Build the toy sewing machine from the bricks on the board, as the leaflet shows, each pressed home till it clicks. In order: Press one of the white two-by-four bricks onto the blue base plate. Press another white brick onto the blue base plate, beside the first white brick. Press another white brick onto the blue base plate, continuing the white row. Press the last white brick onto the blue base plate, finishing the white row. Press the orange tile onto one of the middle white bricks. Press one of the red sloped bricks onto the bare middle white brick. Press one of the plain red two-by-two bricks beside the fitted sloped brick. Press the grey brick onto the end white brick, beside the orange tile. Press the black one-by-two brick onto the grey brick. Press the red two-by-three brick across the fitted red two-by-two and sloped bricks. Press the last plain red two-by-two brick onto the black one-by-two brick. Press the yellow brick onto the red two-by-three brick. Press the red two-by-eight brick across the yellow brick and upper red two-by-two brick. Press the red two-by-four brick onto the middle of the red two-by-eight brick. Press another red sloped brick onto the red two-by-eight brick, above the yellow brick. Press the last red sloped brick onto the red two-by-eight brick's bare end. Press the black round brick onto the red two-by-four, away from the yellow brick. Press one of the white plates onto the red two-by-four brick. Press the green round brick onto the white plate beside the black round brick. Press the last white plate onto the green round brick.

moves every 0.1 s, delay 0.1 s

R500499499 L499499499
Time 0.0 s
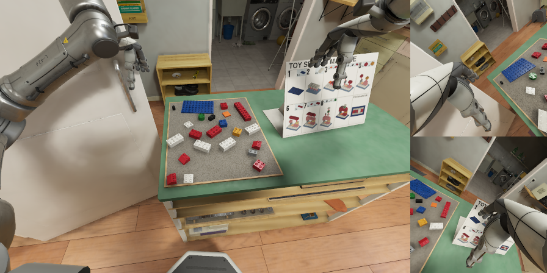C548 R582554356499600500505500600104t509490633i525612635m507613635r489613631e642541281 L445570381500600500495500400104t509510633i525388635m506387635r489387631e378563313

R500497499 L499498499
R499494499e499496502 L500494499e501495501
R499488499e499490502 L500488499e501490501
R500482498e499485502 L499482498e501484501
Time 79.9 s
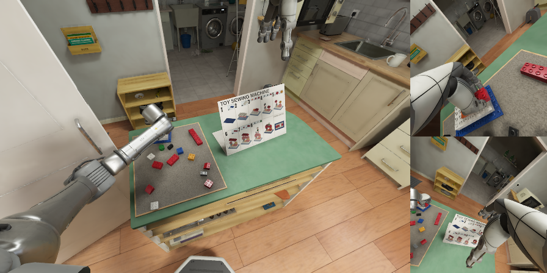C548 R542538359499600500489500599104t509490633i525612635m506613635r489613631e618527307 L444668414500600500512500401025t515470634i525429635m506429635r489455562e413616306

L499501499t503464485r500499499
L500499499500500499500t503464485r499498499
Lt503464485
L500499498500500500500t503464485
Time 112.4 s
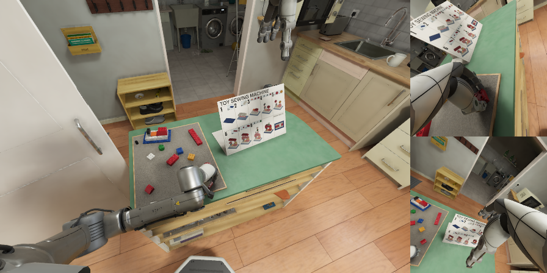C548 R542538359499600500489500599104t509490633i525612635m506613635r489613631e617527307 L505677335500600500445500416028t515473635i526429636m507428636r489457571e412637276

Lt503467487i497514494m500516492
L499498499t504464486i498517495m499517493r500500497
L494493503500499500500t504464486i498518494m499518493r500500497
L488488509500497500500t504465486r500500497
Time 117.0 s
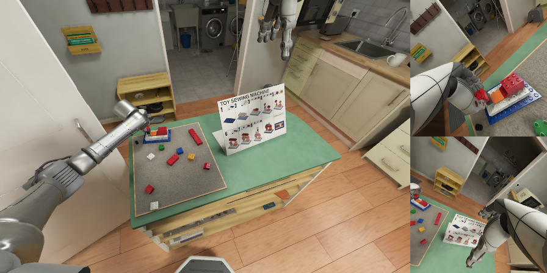C548 R542538359499600500489500599104t509490633i525612635m506613635r489613631e618527307 L418661413500600501510501401025t515470634i525429635m507429635r489453560e394609301

L501505498t502465486
L501507498t502465486
L500507498t502466486
L500506498t502465486
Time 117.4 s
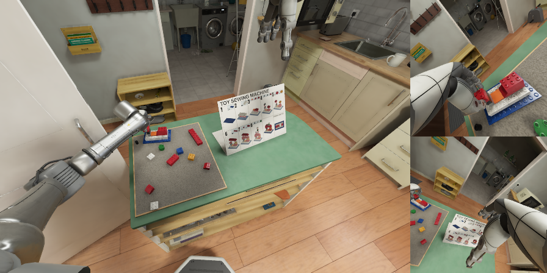C548 R542538359499600500489500599104t509490633i525612635m506613635r489613631e618527307 L418662413500600501510501401025t515470633i525429635m507429635r489453560e394610302

Lt502466486
Lt502466486
Lt502466486
Lt501473491i499513496m499514494
L500502498500500500500t500491498i500504499m500505499
L500498499t500501500i500499500m500500501
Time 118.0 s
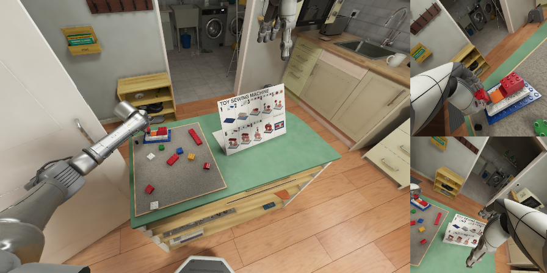C548 R542538359499600500489500599104t509490633i525612635m506613635r489613631e618527307 L418662413500600501510502401025t515470633i526429635m507429635r489453560e394610302

L500498499m500499500
L500498498501500500500i499499500
L500498498t500500499m500499499
L501496498t500502500i500497500m500497500
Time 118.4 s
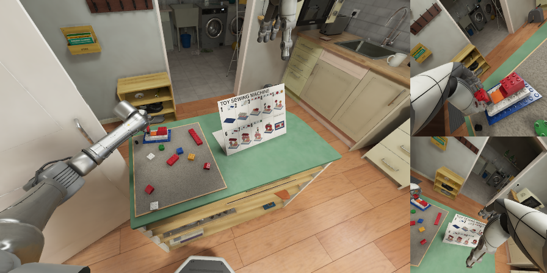C548 R542538359499600500489500599104t509490633i525612635m506613635r489613631e618527307 L418661412500600502510502401030t515473633i525427635m507427636r489453560e394610301

L505490496500501500500t499506500i500493500m500493500r500502503
L512485492500502500500t498509501i500490500m500491500r500503507
L526485484500504500500t499509501i500491501m500491500r500503507
L541489475499507500500i500495500m500495500r500502507e500505495
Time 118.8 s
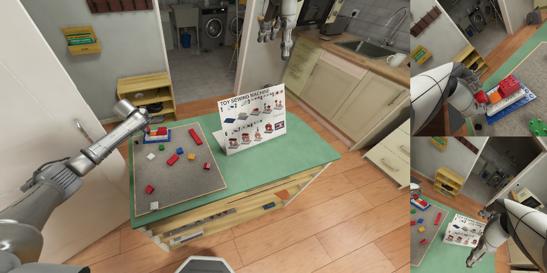C548 R542538359499600500489500599104t509490633i525612635m506613635r489613631e618527307 L421658411500600502509502400045t514480634i525418635m507419635r489456565e393609300

L552495469499508500500t500502500e503508494
L556500466499509500500r500500503
L558504466499509500500r500500502
L558506466499510499500
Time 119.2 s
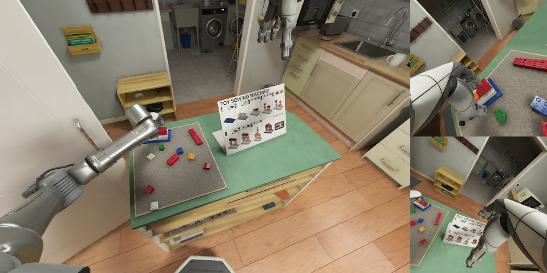C548 R542538359499600500489500599104t509490633i525612635m506613635r489613631e618527307 L442656398499600502497502400051t513483634i525415635m507416635r489457570e393613297

L558509466499510499500r500500501
L556511466499509500500
L553513468499509500500
L550516470499508500500e520513497
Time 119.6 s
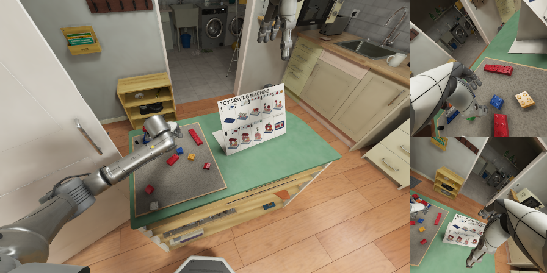C548 R542538359499600500489500599104t509490633i525612635m506613635r489613631e618527307 L465660384500600501484501401051t513483634i525415635m507416635r489457571e400621294

L541519475499507499500
L531520481500505499500
L518519488500503499500
L508516494500502500500
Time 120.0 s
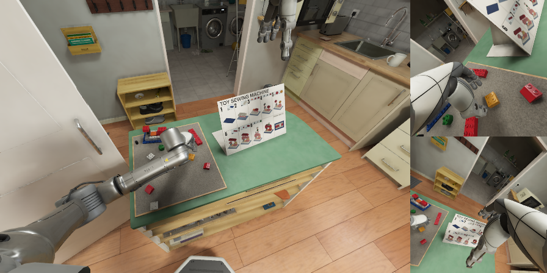C548 R542538359499600500489500599104t509490633i525612635m506613635r489613631e617527307 L481668375500600501475501403051t513483634i525415635m507416635r489457571e407626292

L502509497
hold
hold
hold
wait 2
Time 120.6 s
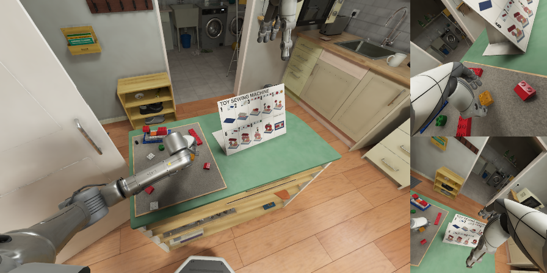C548 R542538359499600500489500599104t509490633i525612635m506613635r489613631e618527307 L482672374500600501474500403051t513483634i525415635m507416635r489457571e409628290

hold
L499509499t501497500i500503500m500504500
L499517499t501493500i500507500m500507500
L500515499499501500500t502490500i500510500m500510500
L500507500t502489500i500511500m500511500
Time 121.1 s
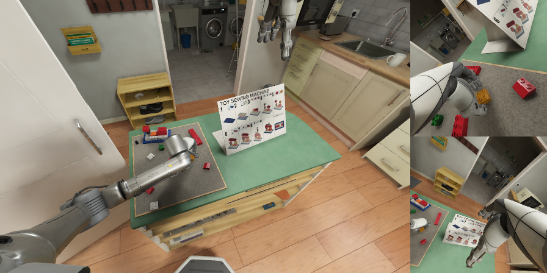C548 R542538359499600500489500599104t509490633i525612635m506613635r489613631e618527307 L482676374500600500474500403045t514480634i525418635m507419635r489457571e410629289

Lt502490500i500511500m500511500
L499500499t501491500i500510500m500505500
Lt500495498i500502499m500503498
Lt502480493i499507497m499509495r500500497
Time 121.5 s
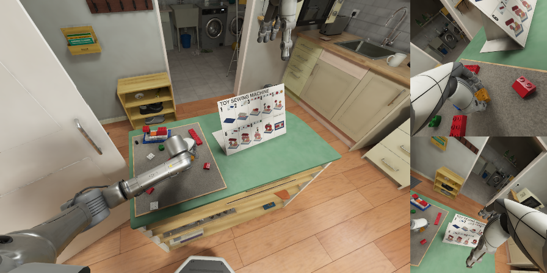C548 R542538359499600500489500599104t509490633i525612635m506613635r489613631e618527307 L482677374500600500473500404028t515473635i526429636m507428636r489457571e410629289

Lt504467487i498514494m499516492
L499498499t504464485i497517494m499518492r500500497
L496492502501499500500t504465486i497518494m499519492r500500497
L491484507501497500500t504465486r500500497
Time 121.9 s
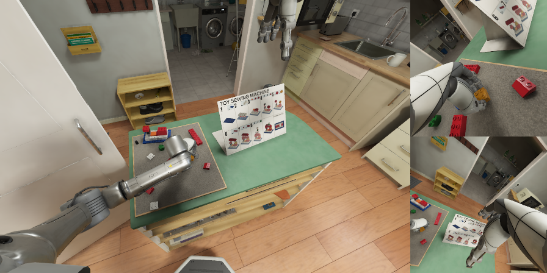C548 R542538359499600500489500599104t509490633i525612635m506613635r489613631e618527307 L482677374500600500473500404025t515470633i525428635m507429635r489457568e410629289

L481476517500495500500t504465486r500500497
L471473527500493500500t504465486r500500497
L463473535500491500500t504465486r500499497e490480520
L459474538500489500500t503465486r500499497e490479521
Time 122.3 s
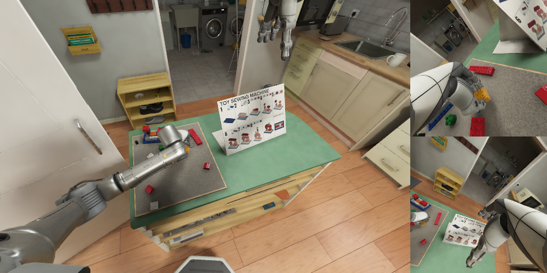C548 R542538359499600500489500599104t509490633i525612635m506613635r489613631e618527307 L473668383500600500481500402025t515470634i525428635m507429635r489457564e407625293

L457476540500489500500t503465486
L456478540501489500500t503465486r500499498
L458481540501489500500t503465486
L460485537501489500500t503465486r500499499
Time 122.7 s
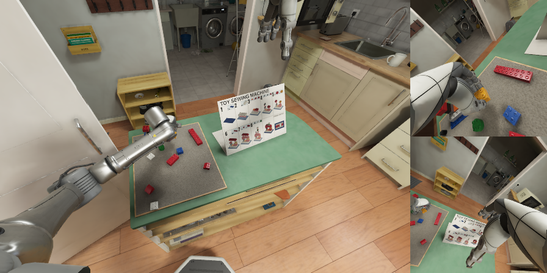C548 R542538359499600500489500599104t509490633i525612635m506613635r489613631e618527307 L455659400500600500497500400025t515470634i525428635m507429635r489455561e404617300

L465491532501491501500t503465486r500498499
L472498526501493501500t503465486
L482505516501495500500t503465486
L491509506t503465486
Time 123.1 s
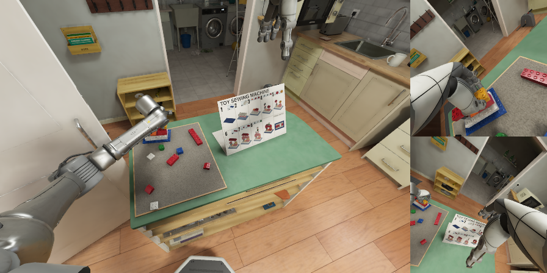C548 R542538359499600500489500599104t509490633i525612635m506613635r489613631e618527307 L442656413500600500509500400025t515470634i525428635m507429635r489453560e405611307

L497507501t503465486
Lt503465486
L501500498500500501500t503465486
L501499498t503465486m499518493
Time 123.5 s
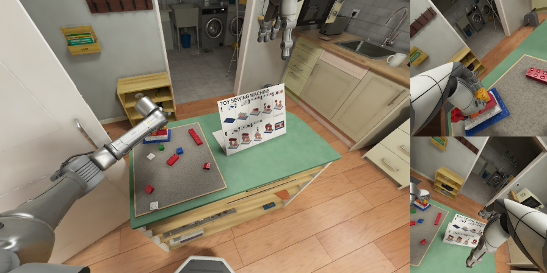C548 R542538359499600500489500599104t509490633i525612635m506613635r489613631e618527307 L441659415501600501510501401025t515470634i525428635m507429635r489453560e406611307

Lt503465486
Lt503465486
Lt502465486
Lt502465486
Lt502465486
Lt502465486
Lt502465486
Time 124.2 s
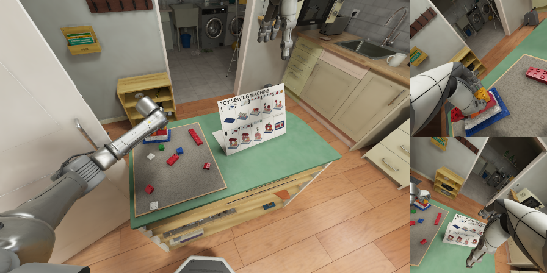C548 R542538359499600500489500599104t509490633i525612635m506613635r489613631e618527307 L441659414500600500510500401025t515470634i525428635m507429635r489453560e406611307

L499501499t502465486
L499503499500501500500t502465486
L500503499t502465486
L501502500t502465486
L500500499t502465486
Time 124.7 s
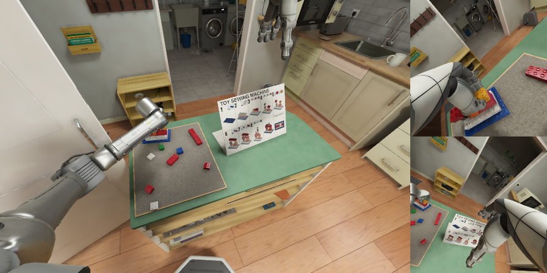C548 R542538359499600500489500599104t509490633i525612635m506613635r489613631e618527307 L441660415500600500509500400025t515470634i525428635m507429635r489453560e406611307

L498500499t502465486
L499500499t502465486
L500500500t502465486
L500500500t501465486
